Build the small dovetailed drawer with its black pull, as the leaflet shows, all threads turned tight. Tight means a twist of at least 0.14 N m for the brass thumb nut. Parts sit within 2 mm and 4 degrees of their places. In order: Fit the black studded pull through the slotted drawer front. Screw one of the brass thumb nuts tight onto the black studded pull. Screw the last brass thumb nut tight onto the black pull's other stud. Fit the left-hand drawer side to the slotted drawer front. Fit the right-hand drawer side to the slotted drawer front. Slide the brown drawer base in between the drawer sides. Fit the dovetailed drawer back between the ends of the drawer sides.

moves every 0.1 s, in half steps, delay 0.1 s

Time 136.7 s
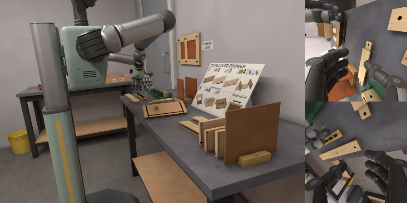C513 R472549596485585550487549414035t500473645i523525646m500525646r477525646e517463497 L486556626527547416482588544030t500525645i523477647m500477646r477477647e401491652

B500513501
hold
hold
hold
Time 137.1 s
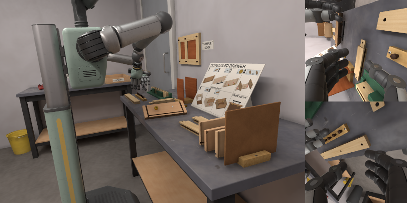C513 R469549603485585550488549413035t500473645i523525646m500525646r477525646e515463504 L483557632528547416481588544030t500525645i523477647m500477646r477477647e398491658

hold
hold
hold
hold
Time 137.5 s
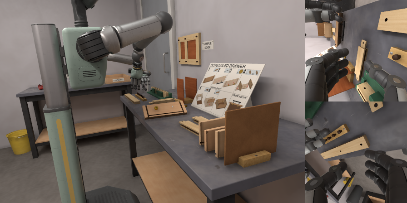C513 R469549602485585550488549414035t500473645i523525646m500525646r477525646e514463504 L483556632528548416481588544030t500525645i523477647m500477646r477477647e398491658

hold
hold
hold
R520504483496502499500
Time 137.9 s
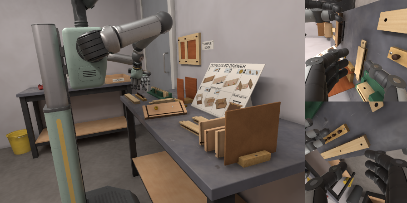C513 R469549602485585550488549414035t500473645i523525646m500525646r477525646e515463504 L483556632528548416481588544030t500525645i523477647m500477646r477477647e398491658

R545512468491502498500
R567518456489502498500
R584524446486504498500
R591524442483504498500
